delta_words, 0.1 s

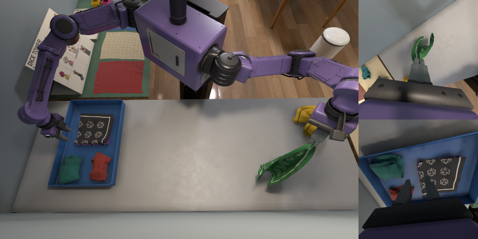R -541 829 307, 4 100 -5, 0 5 100, 37. L 412 564 187, 5 96 -27, -75 22 62, 2. Base. Camera 1757, -1 91 42, 100 1 0

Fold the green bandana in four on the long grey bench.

R right 0 L left 54 up 34 away 13 tipnear 3 cw 4 tipleft 2
